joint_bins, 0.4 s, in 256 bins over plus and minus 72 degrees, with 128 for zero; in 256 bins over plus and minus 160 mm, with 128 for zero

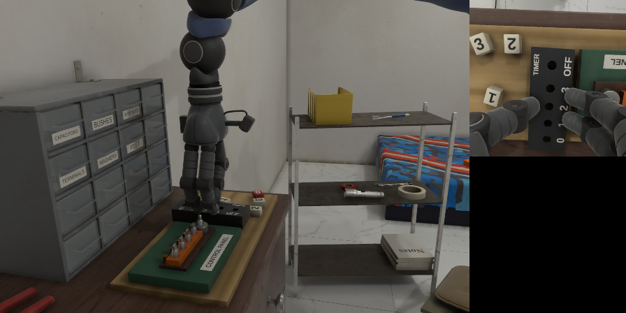R joints 114 26 -116 107 -69 16 86, 738 -78 65, 0 0 -100, 12 99 0, 27, tips 0 -21 176, 15 29 178, -15 29 178. Torso joints 556. Base. Camera 555 579 343, 19 -94 -28, -98 -19 -4

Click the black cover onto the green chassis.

135 123 129 126 127 136 100 21 128 128 128 128 128 128 128 128 128 128 128 128 128
